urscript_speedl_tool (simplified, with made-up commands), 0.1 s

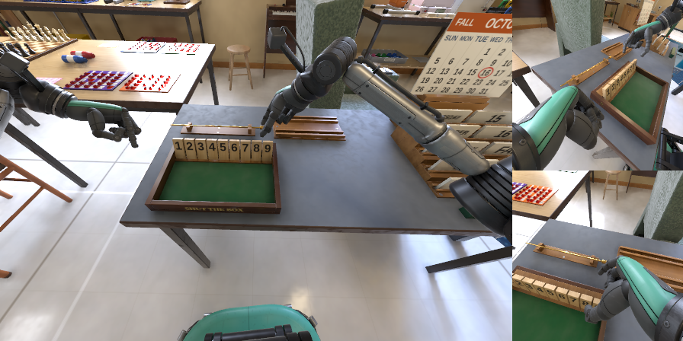R 28 285 389, -52 83 -20, 7 27 96, 46, tips 15 6 122, 15 90 124, 7 44 74, -10 40 66, -21 39 59. L -308 303 329, 52 70 -49, -58 -13 -80, 0, tips 21 -44 81, 18 -48 125, 6 -43 74, -10 -40 66, -22 -39 60. Base. Head -5 33. Camera 387, 2 77 63, 100 -3 0

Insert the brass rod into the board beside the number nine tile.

right: speedl(in_tool([0.097, 0.069, 0.026, -0.21, -0.38, -0.10]), a=5)
right: rq_move(172)
right: set_thumb([0.006, 0.039, -0.040])
right: set_index([0.005, -0.046, -0.053])
right: set_middle([0.000, 0.000, 0.000])
right: set_ring([0.000, 0.000, 0.000])
right: set_little([0.000, 0.000, 0.000])
left: speedl(in_tool([0.000, 0.000, 0.000, 0.00, 0.00, 0.00]), a=5)
left: rq_move(255)
left: set_thumb([0.000, 0.000, 0.000])
left: set_index([0.000, 0.000, 0.000])
left: set_middle([0.000, 0.000, 0.000])
left: set_ring([0.000, 0.000, 0.000])
left: set_little([0.000, 0.000, 0.000])
set_base([0.000, 0.000, 0.00])
set_head([0.00, 0.00])
